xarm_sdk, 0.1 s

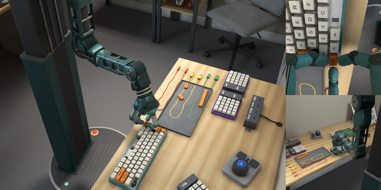R 362 -125 835, 0 1 -100, -81 58 1, 16, tips 0 -17 137, 15 9 137, -12 7 135. Base. Camera 602 -924 1784, -22 69 -69, 95 30 0
arm.set_servo_cartesian([361.6, -124.8, 835.4, 179.6, 0.1, -125.6])
arm.set_gripper_position(93)
arm.move_thumb(0.0, -17.5, 136.8)
arm.move_index(15.3, 8.8, 136.9)
arm.move_middle(-12.2, 7.1, 135.1)
base.move(0.0, 0.0, 0.0)

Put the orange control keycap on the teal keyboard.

arm.set_servo_cartesian([361.6, -124.8, 833.4, 179.7, 0.1, -125.6])
arm.set_gripper_position(116)
arm.move_thumb(0.0, -20.5, 136.8)
arm.move_index(17.2, 9.8, 136.6)
arm.move_middle(-14.2, 8.1, 135.1)
base.move(-0.1, 0.0, 0.0)
